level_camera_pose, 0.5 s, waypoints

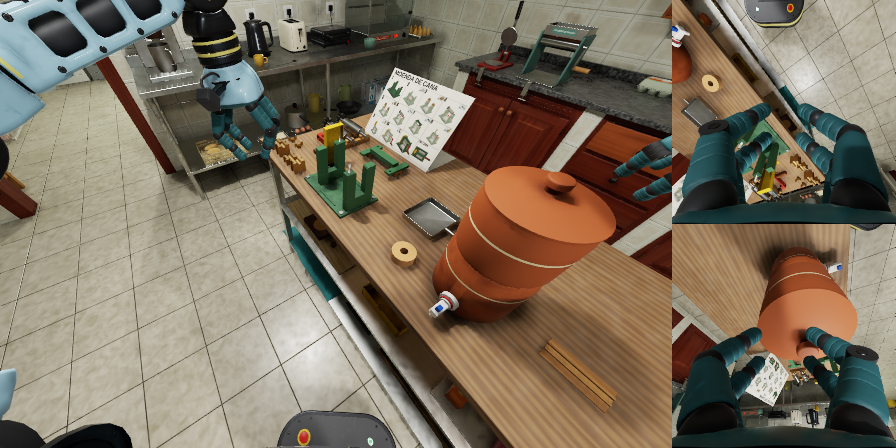R 418 194 257, -7 94 34, -97 1 -25, 45, tips 18 -31 131, 19 30 131, -19 31 131, -19 -30 131. L -147 235 399, 10 100 -1, -99 10 5, 27, tips 19 21 131, 19 -21 131, -19 -21 131, -19 22 131. Base. Camera 611, 0 74 67, 100 0 0
R604549314493594534403501475045t500500500i500500500m500500500r500500500 L463559350510600499401510505027t500500500i500500500m500500500r500500500 B500500500

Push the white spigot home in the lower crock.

R594551312495595532401499488027t500506499i500492499m500492499r500509499 Lt500501501i500499500m500499500r500501500
